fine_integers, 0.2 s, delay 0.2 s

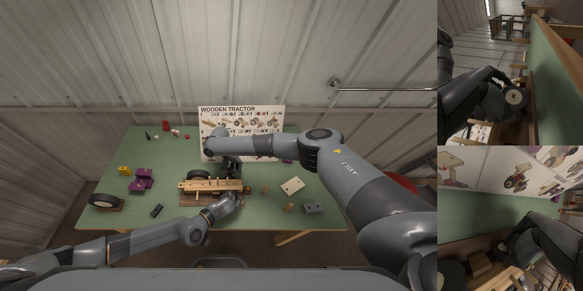R 484 -54 867, -67 7 -74, 45 -75 -48, 0, tips 23 44 80, 24 48 124, 6 44 75, -13 40 67. L 389 -46 868, 80 -20 -56, -8 89 -44, 37, tips 17 -10 124, 27 -83 125, 6 -45 64, -14 -43 57. Base. Head 0 50. Camera 127 0 1527, 64 0 -77, 0 -100 0
48361,-5406,86712,-25088,-9021,9266,0,2331,4394,8049,2351,4755,12396,560,4355,7504,-1311,4030,6651,38929,-4636,86822,-3380,21726,-4602,3719,1673,-1047,12358,2688,-8340,12482,560,-4492,6367,-1353,-4258,5658,0,0,0,16,8731

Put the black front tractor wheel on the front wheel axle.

48359,-5395,86717,-25088,-9020,9266,0,2384,4407,8011,2357,4724,12419,560,4331,7522,-1301,4047,6690,38962,-4636,86837,-3386,21731,-4607,2417,1670,-943,12355,2690,-8454,12482,560,-4500,6368,-1345,-4266,5660,10,0,-1,20,8735
